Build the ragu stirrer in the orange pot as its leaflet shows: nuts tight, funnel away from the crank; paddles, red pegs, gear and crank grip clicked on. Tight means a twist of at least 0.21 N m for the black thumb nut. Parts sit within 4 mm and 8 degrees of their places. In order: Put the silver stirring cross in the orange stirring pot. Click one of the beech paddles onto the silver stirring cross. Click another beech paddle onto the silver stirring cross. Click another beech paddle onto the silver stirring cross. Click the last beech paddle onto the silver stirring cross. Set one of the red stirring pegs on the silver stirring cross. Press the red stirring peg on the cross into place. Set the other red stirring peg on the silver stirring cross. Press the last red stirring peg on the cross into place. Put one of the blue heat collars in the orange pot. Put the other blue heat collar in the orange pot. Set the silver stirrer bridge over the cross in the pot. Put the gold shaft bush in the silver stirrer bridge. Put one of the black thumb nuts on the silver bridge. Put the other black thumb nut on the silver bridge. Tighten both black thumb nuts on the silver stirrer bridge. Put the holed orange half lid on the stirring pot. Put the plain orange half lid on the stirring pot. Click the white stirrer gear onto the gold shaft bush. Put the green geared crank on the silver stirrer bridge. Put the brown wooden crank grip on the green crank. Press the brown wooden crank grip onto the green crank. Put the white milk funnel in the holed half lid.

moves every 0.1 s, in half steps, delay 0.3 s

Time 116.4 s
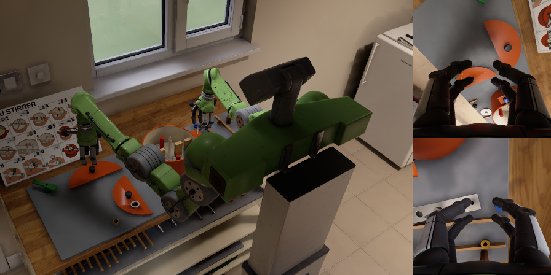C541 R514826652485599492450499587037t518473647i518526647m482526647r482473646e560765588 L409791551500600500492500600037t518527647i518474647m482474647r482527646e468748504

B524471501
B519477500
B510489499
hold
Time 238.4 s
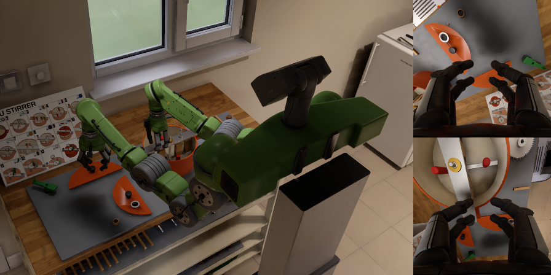C541 R469795579500600500548500413030t518477647i518523647m482523647r482477647e536752546 L415791542500600501400500492030t518523646i518477647m482477646r482523647e474750495

Re509460497 L502498497500500500500
hold
Re509458497
R506498499
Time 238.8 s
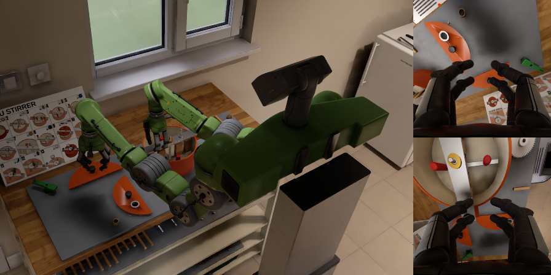C541 R469795579500600500550500413030t518477647i518523647m482523647r482477647e536752546 L415791542500600500400500490030t518523646i518477647m482477646r482523647e473750495

hold
R506498499 L504498501
Re509460497
hold
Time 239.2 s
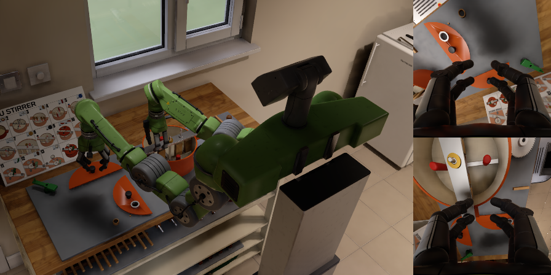C541 R469795579500600500550500413030t518477647i518523647m482523647r482477647e536752545 L415791542500600500401500490030t518523646i518477647m482477646r482523647e473750495

B503503500
B511512500
B521523499
B526528499
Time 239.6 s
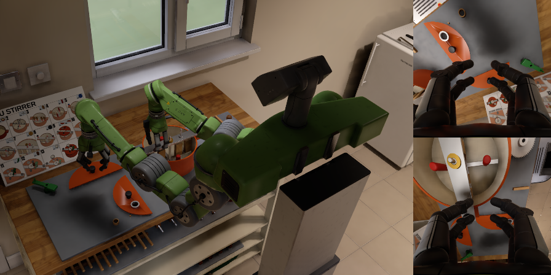C541 R469795579500600500550500413030t518477647i518523647m482523647r482477647e536752545 L415791542500600500400500490030t518523646i518477647m482477646r482523647e473750495

B523525500
B514516500
R513492495502500501500
hold
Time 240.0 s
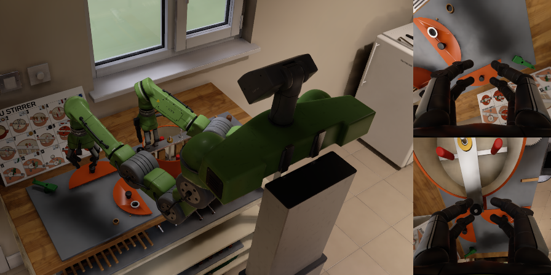C541 R457795581500600499550500413030t518477647i518523647m482523647r482477647e525752547 L403791544500600500400500490030t518523646i518477647m482477646r482523647e462750497

hold
hold
hold
hold
